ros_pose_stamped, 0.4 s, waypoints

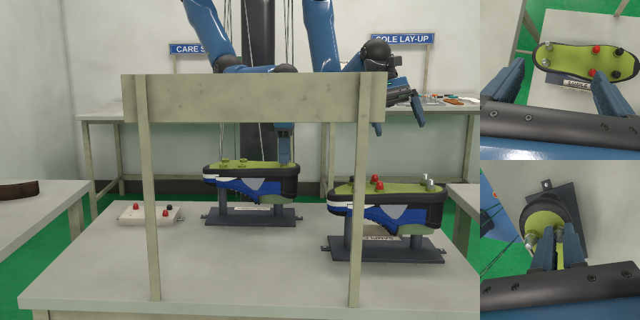R 539 123 972, 0 0 -100, 100 -6 0, 14. L 639 408 1085, 61 21 -77, 6 -97 -21, 94. Base. Camera 1803 151 1304, -96 -12 -26, -12 99 -2
right_pose: {position: {x: 0.5385, y: 0.1233, z: 0.9721}, orientation: {x: -0.729, y: -0.685, z: 0.001, w: 0.001}}
right_gripper: {position: 0.0143}
left_pose: {position: {x: 0.6393, y: 0.4082, z: 1.0851}, orientation: {x: -0.940, y: 0.004, z: -0.323, w: 0.112}}
left_gripper: {position: 0.0940}
base: {forward: 0.0000, left: 0.0000, turn_left: 0.000}

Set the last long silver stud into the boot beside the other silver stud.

right_pose: {position: {x: 0.5390, y: 0.1233, z: 0.9717}, orientation: {x: -0.910, y: -0.414, z: 0.001, w: 0.001}}
right_gripper: {position: 0.0089}
left_pose: {position: {x: 0.6394, y: 0.4081, z: 1.0851}, orientation: {x: -0.940, y: 0.004, z: -0.323, w: 0.112}}
base: {forward: -0.0002, left: 0.0000, turn_left: 0.000}
